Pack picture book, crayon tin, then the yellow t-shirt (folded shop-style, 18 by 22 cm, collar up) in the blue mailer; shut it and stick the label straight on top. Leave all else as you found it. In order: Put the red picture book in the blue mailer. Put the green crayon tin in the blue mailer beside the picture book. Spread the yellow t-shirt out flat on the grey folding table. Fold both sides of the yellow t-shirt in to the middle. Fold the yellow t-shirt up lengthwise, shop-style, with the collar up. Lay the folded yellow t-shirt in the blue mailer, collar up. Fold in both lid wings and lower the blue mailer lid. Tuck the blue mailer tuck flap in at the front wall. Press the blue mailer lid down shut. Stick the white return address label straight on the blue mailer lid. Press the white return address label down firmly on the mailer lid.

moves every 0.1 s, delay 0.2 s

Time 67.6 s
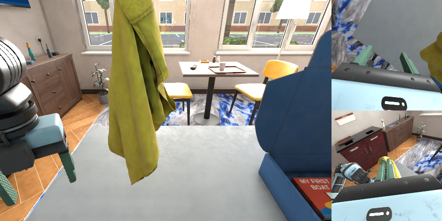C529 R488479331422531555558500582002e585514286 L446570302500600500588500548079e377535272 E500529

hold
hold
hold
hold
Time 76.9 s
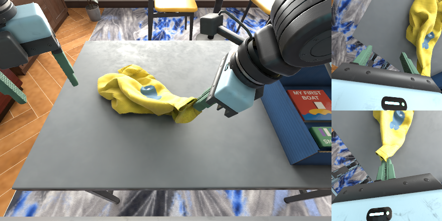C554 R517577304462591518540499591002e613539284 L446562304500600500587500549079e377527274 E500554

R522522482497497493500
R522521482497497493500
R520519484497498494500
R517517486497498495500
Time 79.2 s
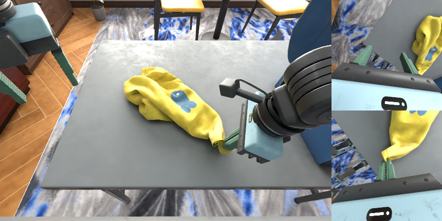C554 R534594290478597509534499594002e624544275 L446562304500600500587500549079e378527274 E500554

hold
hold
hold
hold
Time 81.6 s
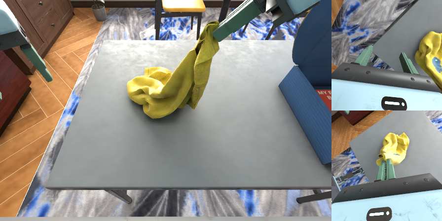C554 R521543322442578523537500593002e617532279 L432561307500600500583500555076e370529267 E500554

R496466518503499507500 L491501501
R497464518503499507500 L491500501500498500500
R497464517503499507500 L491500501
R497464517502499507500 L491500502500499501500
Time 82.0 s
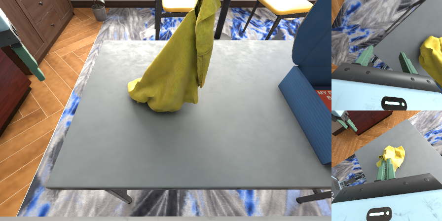C554 R520528330434571525536500593002e613529282 L428562308501600500582499558073e368531265 E500554

R497464517502499507500 L491500502500498501500
R497463517503499508500e487487505 L492500502500498500500
R497463517503499508500 L491500501
R497463517503499507500 L491500501500499500497
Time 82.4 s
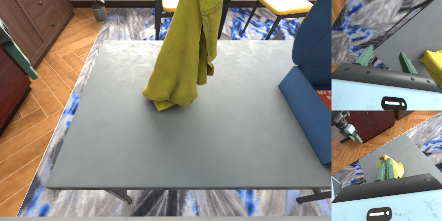C554 R519512338427563526534501594002e607525285 L425562308500600500580500560073e367531263 E500554

R497463516503499507500 L491500502500498500497
R497462516503499507500 L491500502500498500500
R498462516503499507500 L492500501500498500500e497497494
R498462515503499507500 L492500501e497497494
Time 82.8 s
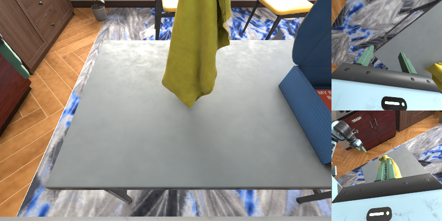C554 R518496345420553527533501594002e600519287 L421562309500600500579500562070e366532261 E500554

R498466513502499507500 L492499501500499500500e497500495
R499471512502500506500 L493500501
R499478509502500504500 L495500501500499500500
R499485506501500503500 L497500501500499500500
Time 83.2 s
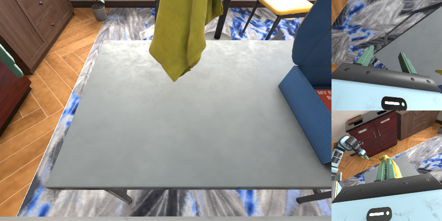C554 R517480352415544528531501595002e590512289 L417562310500600500578500563070e364532259 E500554

R500491503 L498500501
hold
hold
hold
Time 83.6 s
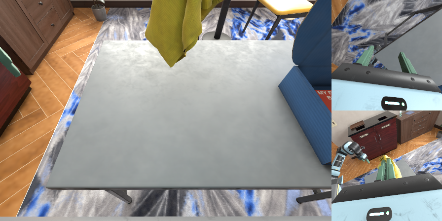C554 R517475354413541529531500595002e585507289 L416562310500600500577500564070e364532258 E500554

hold
hold
E500488
E500462
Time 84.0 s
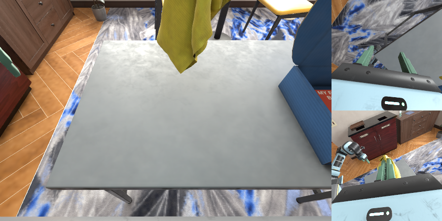C554 R517475354413541529531500595002e585507289 L416562310500600500577500564070e364532258 E500554

E500434
E500418
E500424
E500449
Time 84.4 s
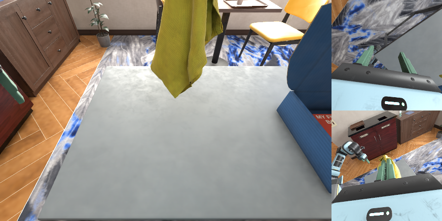C544 R517478353413541529532500595002e585510287 L416565309500600500577500564070e364535257 E500544

hold
hold
hold
hold
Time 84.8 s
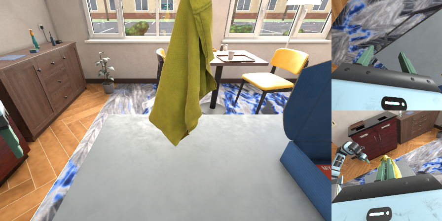C532 R517482352413541529532500595002e585514286 L416569308500600500577500564070e364539256 E500532

hold
hold
hold
hold
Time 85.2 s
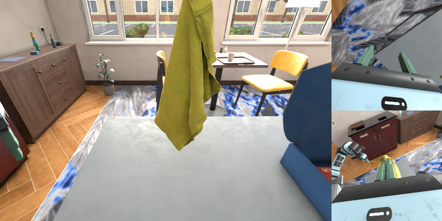C532 R517482352413541529532500595002e585514286 L416569308500600500577500564070e364539256 E500532

hold
hold
hold
hold
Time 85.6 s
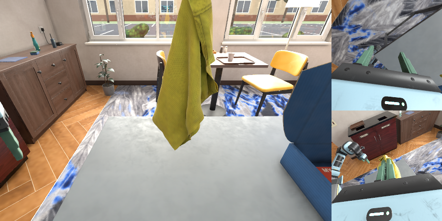C532 R517482352413541529532500595002e585514286 L416569308500600500577500564070e364539256 E500532

hold
hold
hold
hold
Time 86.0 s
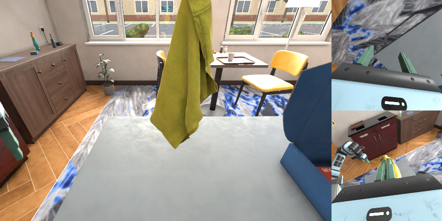C532 R517482352413541529532500595002e585514286 L416569308500600500577500564070e364539256 E500532

hold
hold
hold
hold
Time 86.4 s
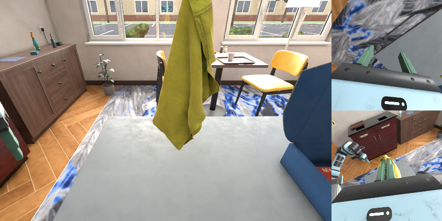C532 R517482352413541529532500595002e585514286 L416569308500600500577500564070e364539256 E500532

hold
hold
hold
hold
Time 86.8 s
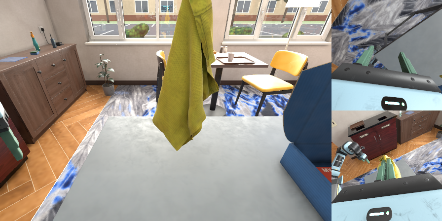C532 R517482352413541529532500595002e585514286 L416569308500600500577500564070e364539256 E500532

hold
hold
hold
hold
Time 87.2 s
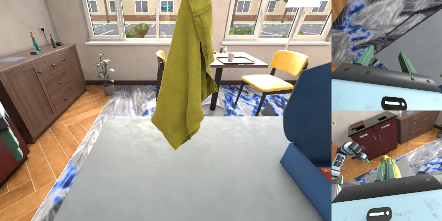C532 R517482352413541529532500595002e585514286 L416569308500600500577500564070e364539256 E500532

hold
hold
hold
hold
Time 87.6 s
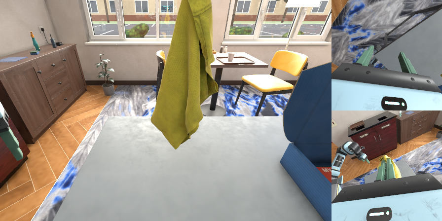C532 R517482352413541529532500595002e585514286 L416569308500600500577500564070e364539256 E500532

hold
hold
hold
hold
hold
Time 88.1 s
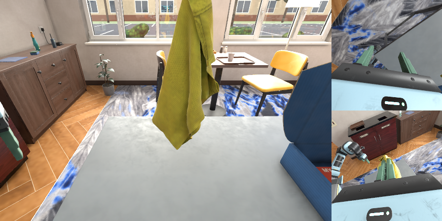C532 R517482352413541529532500595002e585514286 L416569308500600500577500564070e364539256 E500532

hold
hold
hold
hold
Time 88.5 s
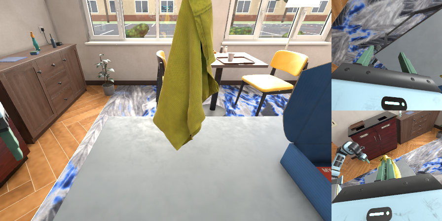C532 R517482352413541529532500595002e585514286 L416569308500600500577500564070e364539256 E500532

hold
R508504499500499499500
R516508498500498498500 L499500500
R524513498499496498500 L498500500
R528517497499496497500e517507498 L497500500
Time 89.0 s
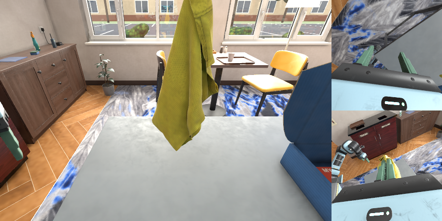C532 R520483352414542528531500595002e586515286 L416569308500600500577500564070e364539256 E500532

R527520495499495496500e519508496 L497500500
R523522494499495495500 L497499500
R514525494499495495500 L497500500
R506526494499495495500 L497500500
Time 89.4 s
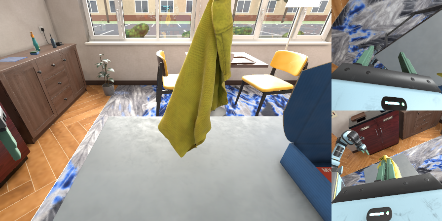C532 R531490350414546522525500597002e593518285 L415569308500600500577500564070e363539255 E500532

R498528493499494495500 L497500500
R492528493499494496500 L496500500
R487531493499494496500 L496500499
R484531492499494495500 L497500499
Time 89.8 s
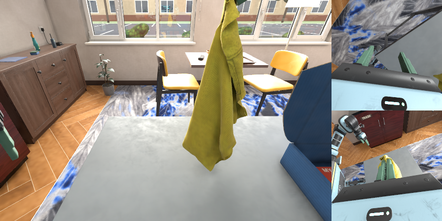C532 R532502347416553515517500599002e598524286 L413569308500600500577500564070e363539255 E500532

R482532491499494495500 L497500500
R481531491500495496500e502514503 L497500500
R481530491500495496500e502511502 L497500500
R482528491499495495500 L497500500
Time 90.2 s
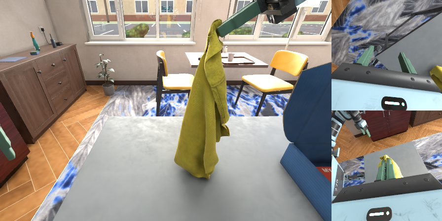C532 R525516343419558507509500600002e598532288 L412569308500600500577500564070e363540254 E500532

R481527491499496495500 L497500500
R482527491500498495500 L497501500
R482526491501499495500 L497500500
R481525490500498495500 L497500500
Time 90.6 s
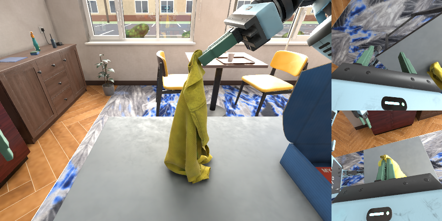C532 R517529340423564502503500600002e598537289 L411569308500600500577500564070e362540253 E500532

R480524489500498495500 L496500500
R479525489500498495500 L496500500
R479524489500498495500e494503503 L497500500
R479524489500499495500 L497500500
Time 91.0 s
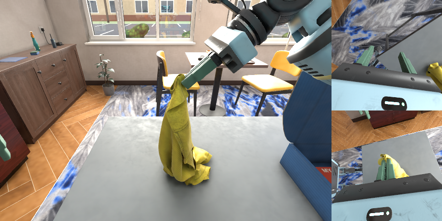C532 R508540335428570500500500600002e597541291 L409569308500600500577500564070e362540252 E500532

R479523489500499495500 L497500500
R480521489500498496500 L497499500
R488514493500499497500
hold
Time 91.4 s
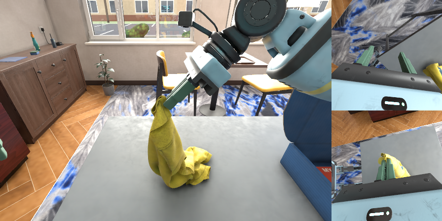C532 R499550330434575499498500600002e593542292 L408569308500600500577500564070e361540252 E500532

hold
R500499500
hold
hold
R500500500
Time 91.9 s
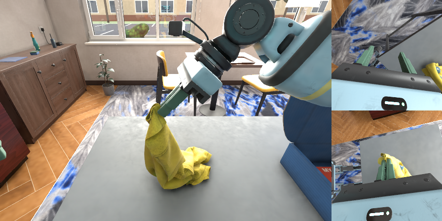C532 R497552329435576499498500600002e591543293 L407568308500600500577500564070e361541251 E500532

R499501500
R492508496500499499500 L499500500
R484517491500498496500 L498500500
R478523488500498495500 L496501500
R477523488500499495500 L496501500
R478523488501499495500e486501504 L497500500
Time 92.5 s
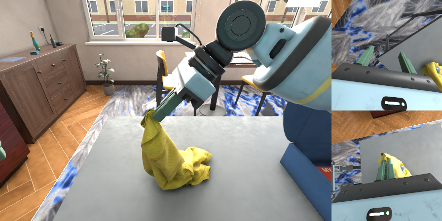C532 R493556327437578498496500600002e589544294 L407568308500600500577500564070e361541251 E500532

R479523488501498495500e484498504 L497499500
R479522489500499495500e483501504 L496500500
R478523489500500495500e482503504 L496501500
R478523488500500496500 L497501500
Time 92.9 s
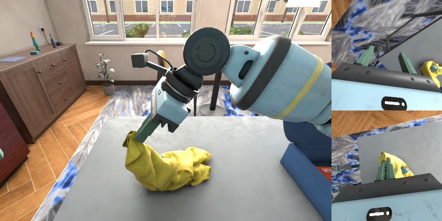C532 R483566322443582497494500600002e582545296 L406569308500600500577500564070e361541251 E500532

R479522488500500496500 L497499500
R479522489500500495500 L497499500
R478522489501500495500 L497500500
R478522488501500496500 L497500500
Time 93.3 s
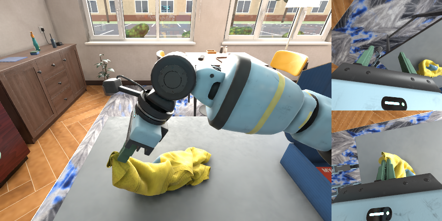C532 R474576317449586497494500600002e574546298 L404569308500600500577500564070e360541250 E500532

R478521488500500496500 L497500500
R478522488500500495500 L497500500
R478522489501500495500 L497500500
R478521488501500496500e473501499 L497500500
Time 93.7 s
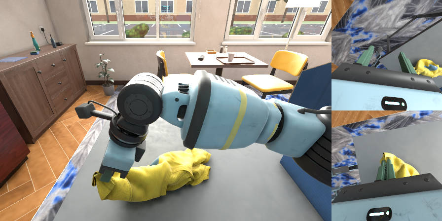C532 R464586312455589497494500600002e563548299 L403569308500600500577500564070e360541249 E500532

R478521488500500496500e474501497 L497500500
R477521488500500496500 L496500500
R477520488501500496500 L497500500
R480520489501500496500 L497502500
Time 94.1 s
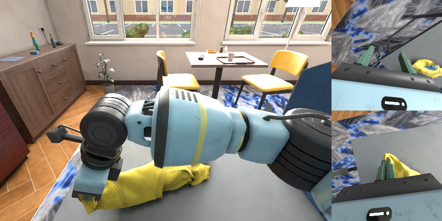C532 R454595306462592497494500600002e552549298 L401569308500600500577500564070e360542249 E500532

R482516490500500496500 L497500500
R486513493500500497500
R490509495 L499500500
R495504497
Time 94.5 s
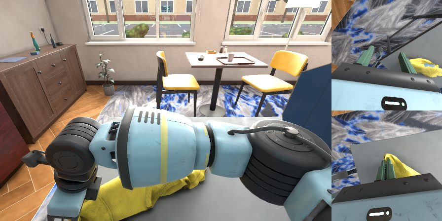C532 R445604302468595498494500600002e540552296 L400570308500600500577500564070e359542248 E500532

hold
hold
hold
R500500500500499499500
E500503
